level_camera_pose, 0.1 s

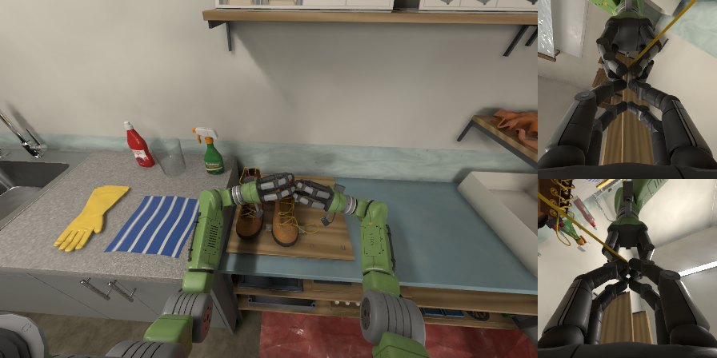R 94 447 450, -95 -26 16, -4 -41 -91, 3, tips 18 -9 147, 18 10 148, -18 9 147, -18 -8 147. L 67 426 459, 96 -26 8, 3 40 91, 1, tips 19 8 147, 18 -9 148, -18 -6 147, -18 6 147. Base. Camera 727, 0 67 74, 100 -1 0
R523612363405474516496459409003t500500500i500500500m500500500r500500500 L517607365596474508503540591001t500500500i500500500m500500500r500500500 B500500500

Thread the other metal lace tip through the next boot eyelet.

R523612363405474516496459409002t500499499i500499498m500495500r500506499 L517607365596474508503540591000t500495498i500508497m500507497r500493497
